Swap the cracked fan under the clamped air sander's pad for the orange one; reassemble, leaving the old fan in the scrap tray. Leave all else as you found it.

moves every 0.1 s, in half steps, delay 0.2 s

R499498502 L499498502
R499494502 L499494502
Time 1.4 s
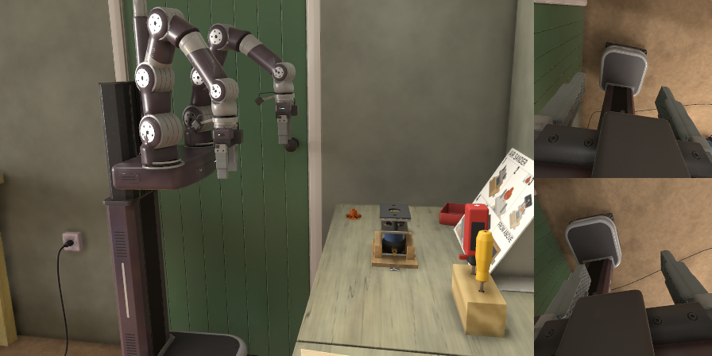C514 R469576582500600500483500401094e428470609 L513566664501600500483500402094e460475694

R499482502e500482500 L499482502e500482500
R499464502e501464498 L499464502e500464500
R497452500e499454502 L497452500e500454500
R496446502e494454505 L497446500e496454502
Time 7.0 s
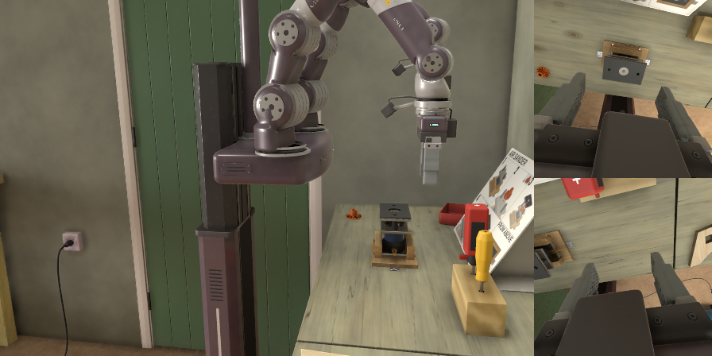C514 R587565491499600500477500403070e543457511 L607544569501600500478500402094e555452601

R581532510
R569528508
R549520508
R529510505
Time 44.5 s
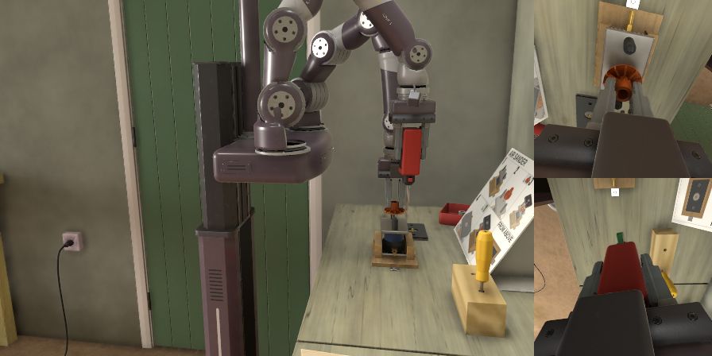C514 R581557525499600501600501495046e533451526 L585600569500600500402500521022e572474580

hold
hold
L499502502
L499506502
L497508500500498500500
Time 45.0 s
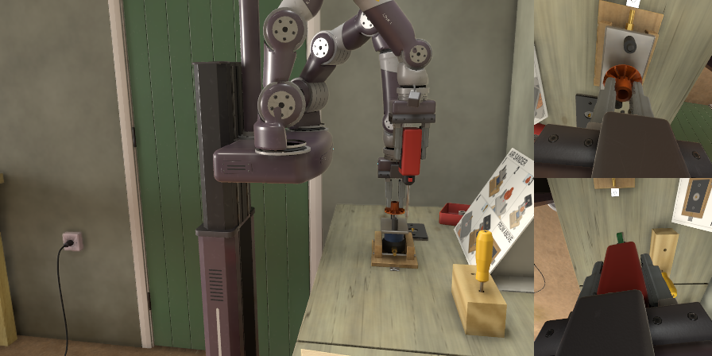C514 R581557525499600501600501495046e533451526 L585600569500600500402500521022e572474580

L497510500500494500500
L499512502500484500500
L499516502500472500500
L499518502500468500500
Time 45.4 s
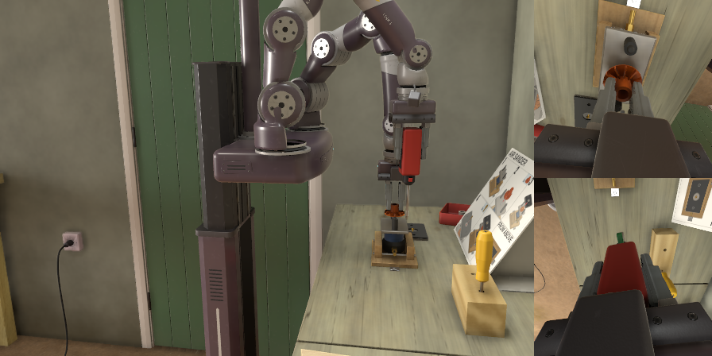C514 R581557525499600501600501495046e533451526 L585602569500600500402500518022e573477579

L499520502500470500500
L499516502500480500500
hold
hold
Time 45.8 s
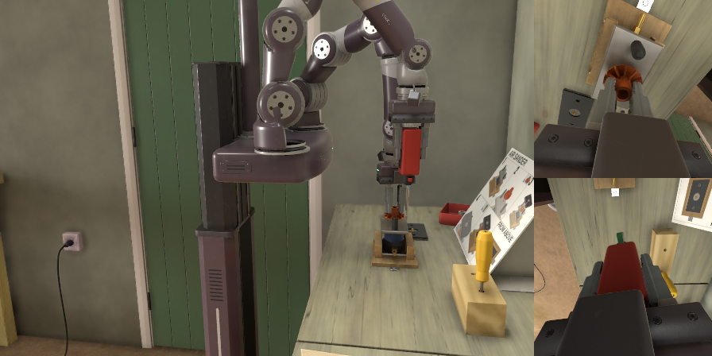C514 R581557525499600501600501495046e533451526 L585605569500600500400500496022e575479578

L499514502500510500500
L499520502501518498500
L499524502501522498500
L499524502500524500500
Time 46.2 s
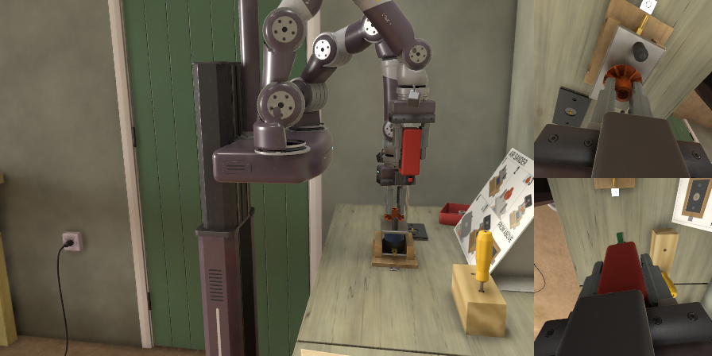C514 R581557525499600501600501495046e533451526 L585606569500600500400500499022e575480577

L499524502500526500500
L499522502500522500500
L499516502500514500500
hold
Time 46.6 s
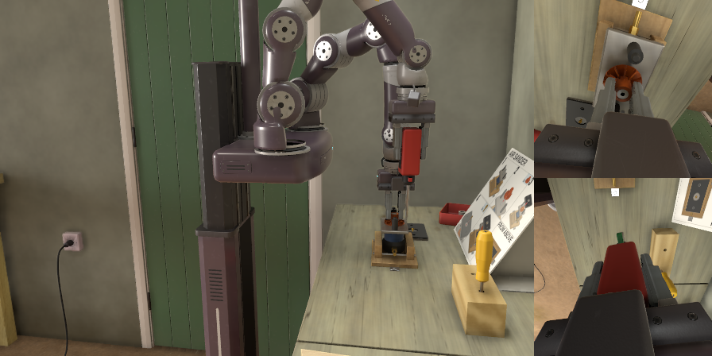C514 R581557525499600501600501495046e533451526 L585609569500600501401500517022e576483576

hold
L499506502
L499502502499502502522
L499500502
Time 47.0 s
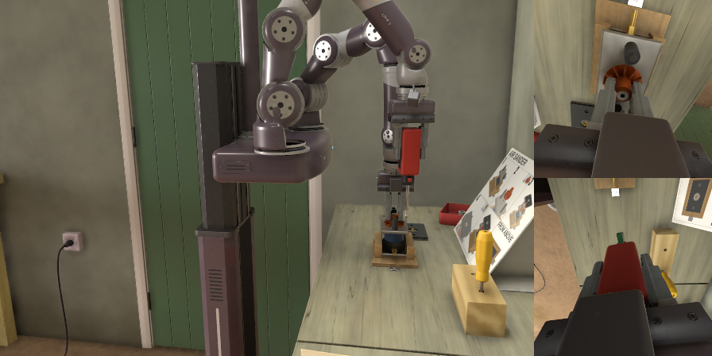C514 R581557525499600501600501495046e533451526 L585609569500600501402500520022e576483576

hold
hold
hold
hold
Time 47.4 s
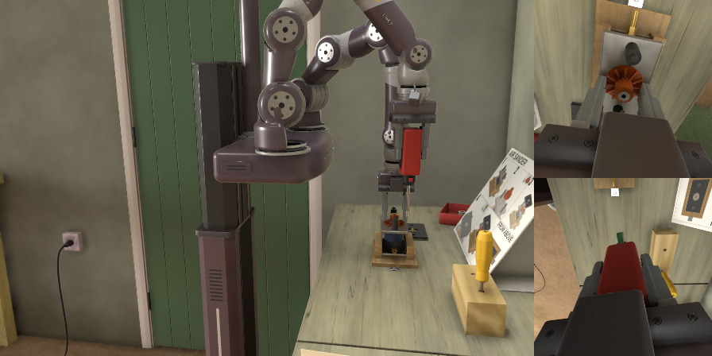C514 R582557525499600501600501495046e533451526 L585609569500600500402500520044e577483576

hold
hold
Re500502500 L499486502500500500540e501486498
Re500502500 L499468502500500500540e496472505
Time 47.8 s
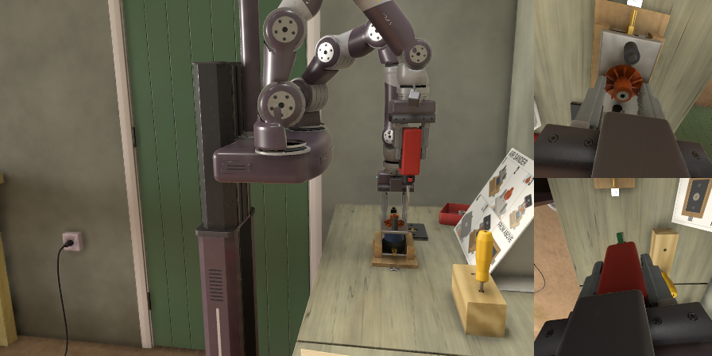C514 R581557525499600501600501495046e533451526 L585609569500600500402500521044e577483576

L504448511500500500536
L514438528
L530456559
L546484584
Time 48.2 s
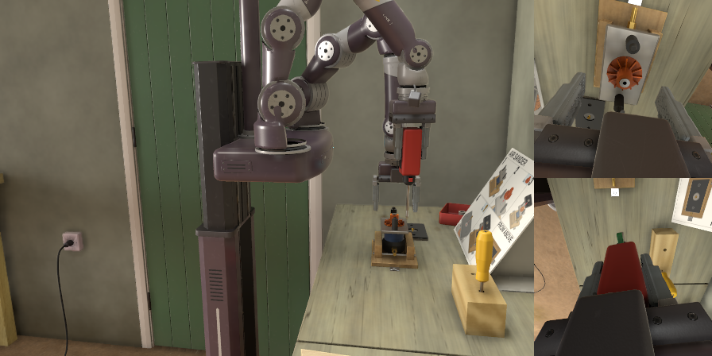C514 R581557525499600501600501495046e533451526 L587599572500600500402500521094e575473581

L554502597500500500500
L557504600
L555504599
L554506597
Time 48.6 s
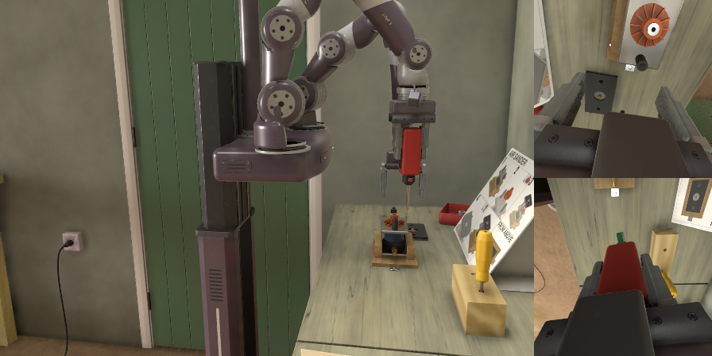C514 R582557525499600501600501495046e533451526 L598598591500600500402500521094e583472596

L552522593
L548542585
L533572561
L520594536
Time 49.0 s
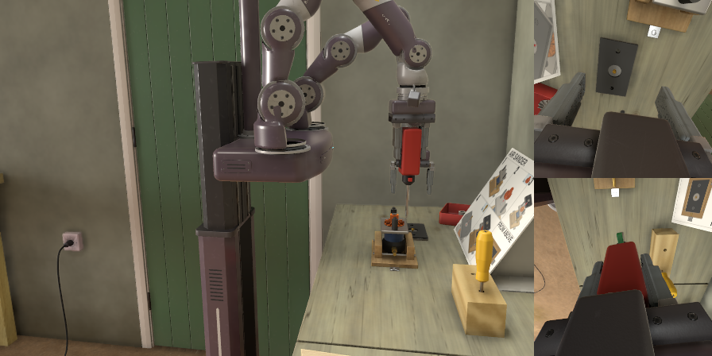C514 R581557525500600501600501495046e533451526 L609603610500600500402500521094e592478612

L508598516
L502590504
L497566500
L498540499
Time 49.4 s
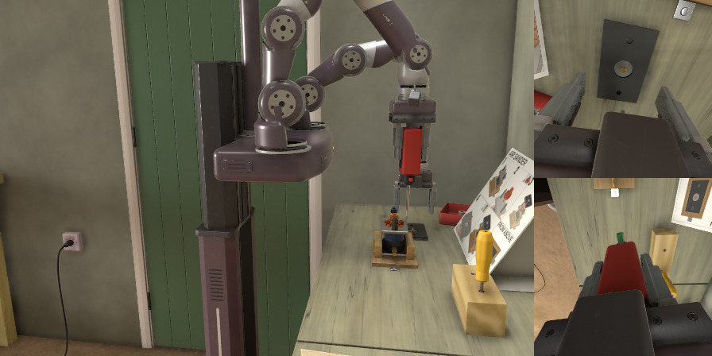C514 R582557525499600501600501495046e533451526 L611621615499600500402499521094e600492615

L500518500
hold
hold
hold
